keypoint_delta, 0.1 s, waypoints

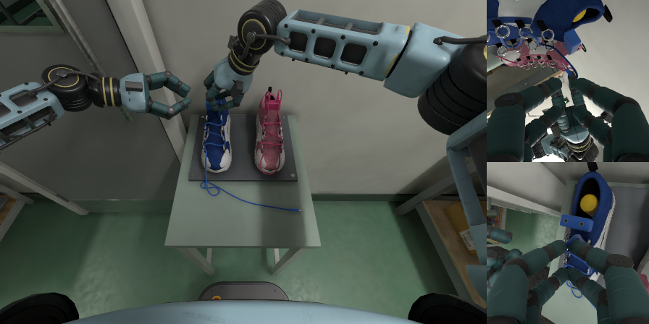R -65 350 429, -45 87 22, 89 40 21, 1, tips 19 -9 131, 19 8 132, -19 6 131, -19 -6 131. L -147 330 416, 89 34 32, -10 -53 84, 12, tips 19 14 131, 19 -14 131, -19 -14 131, -19 14 131. Base. Head 0 55. Camera 1370, 0 83 56, 100 0 0

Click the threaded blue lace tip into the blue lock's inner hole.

R485493502537515512531505512t500507497i500489495m500489494r500511494 L505483496488512513484524511t500500500i500500500m500500500r500501500 B500500500 E500499
